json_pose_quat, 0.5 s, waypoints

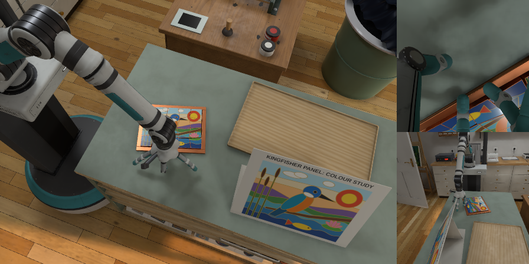R 627 -21 26, -1 0 -100, -26 97 0, 54, tips 0 -35 147, 112 -36 129, 21 31 147, -19 27 147, -112 -36 129. Base. Camera 838 -380 1113, -11 42 -90, 94 34 4
{"arm": {"position": [0.627, -0.021, 0.026], "rotation": [0.003, 0.132, -0.991, -0.001], "gripper": 0.054, "thumb": [0.000, -0.035, 0.147], "index": [0.112, -0.036, 0.129], "middle": [0.021, 0.031, 0.147], "ring": [-0.019, 0.027, 0.147], "little": [-0.112, -0.036, 0.129]}, "base": [0.000, 0.000, 0.000]}

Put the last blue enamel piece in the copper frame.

{"arm": {"position": [0.627, -0.022, 0.025], "gripper": 0.051, "thumb": [0.000, -0.034, 0.146], "index": [0.112, -0.036, 0.130], "middle": [0.019, 0.026, 0.147], "ring": [-0.020, 0.027, 0.147]}}
